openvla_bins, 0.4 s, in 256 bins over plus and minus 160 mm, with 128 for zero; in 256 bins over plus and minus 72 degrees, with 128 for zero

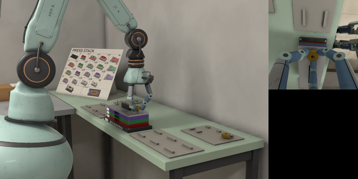R 10 65 1271, 2 99 17, -100 2 -4, 22, tips 0 -20 146, 16 10 146, -16 10 146. Base. Camera 374, -2 -98 -17

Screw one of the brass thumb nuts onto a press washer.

128 134 129 128 128 128 13 128 128 128 128 128 128 128 128 128 128 128 128
